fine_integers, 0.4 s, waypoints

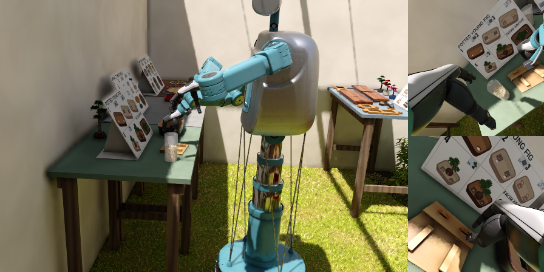R 491 -111 54, 0 0 -100, 99 -14 0, 8, tips 16 30 124, 15 63 126, 6 44 74. L 395 109 243, 0 0 -100, -100 0 0, 96, tips 15 12 123, 21 -106 124, 4 -106 125. Base. Camera 243 1847 678, 4 -95 -30, -100 -5 4
49080,-11085,5424,23668,20657,63,823,1554,3026,12412,1510,6334,12557,637,4363,7368,39495,10915,24331,22217,-22205,-4,9600,1522,1198,12310,2118,-10567,12423,410,-10621,12529,0,0,0

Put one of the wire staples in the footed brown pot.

49150,-11069,4449,23698,20670,-104,832,1536,3032,12415,1533,6186,12555,627,4346,7433,39495,10897,24337,22215,-22207,-2,9600,1522,1198,12310,2118,-10567,12423,410,-10621,12529,-3,0,-1
